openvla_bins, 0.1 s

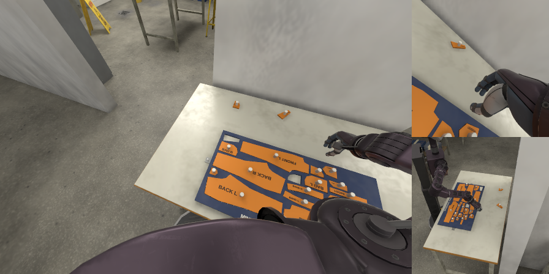R 440 44 524, 1 54 84, 40 -77 49, 23, tips 12 21 104, 20 57 106, 5 57 105, -9 35 55, -18 33 49. Base. Camera 1341, 0 -53 -85

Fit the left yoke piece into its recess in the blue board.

122 110 139 127 115 107 74 128 128 128 128 128 128 128 128 128 128 128 128 128 128 128 128 128 128
